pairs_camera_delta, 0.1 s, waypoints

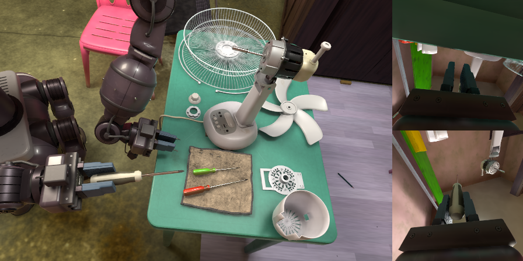R -165 89 473, 98 -8 16, -15 -86 49, 25. L -75 37 742, 94 24 25, 9 -85 51, 16. Camera 1447, 10 -51 -86

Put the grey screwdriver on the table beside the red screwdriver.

R: position x=+0 y=+0 z=-1 rotation rx=+0.2 ry=+0.3 rz=+0.2 grip=-25 | L: position x=-5 y=-25 z=-15 rotation rx=+0.7 ry=+0.1 rz=-0.3 grip=+40
